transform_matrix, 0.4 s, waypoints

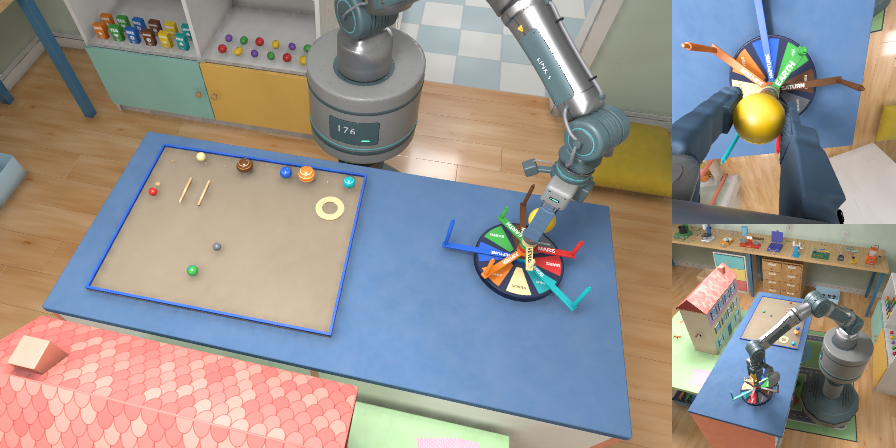R 489 472 160, 0 -1 -100, -91 41 0, 51. Base. Camera 1154 190 1009, -54 -14 -83, -22 97 -1
matrix: -0.407 -0.913 -0.004 0.489 -0.913 0.407 -0.015 0.472 0.015 -0.002 -1.000 0.160; gripper: 0.051
base: 0.000 0.000 0.000

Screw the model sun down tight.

matrix: -0.983 -0.183 -0.011 0.508 -0.183 0.983 -0.002 0.486 0.012 0.000 -1.000 0.159; gripper: 0.046
